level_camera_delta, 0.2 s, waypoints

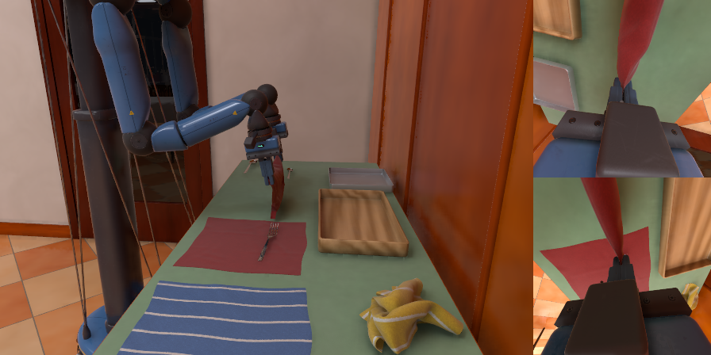R 6 332 1071, 18 98 -3, 97 -18 -13, 4. L 39 333 1327, 18 98 -3, -97 18 13, 6. Base. Camera 468, 0 29 96, 100 1 0

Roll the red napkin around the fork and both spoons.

R474500540501499506499 L474501540501499506497 B500500500
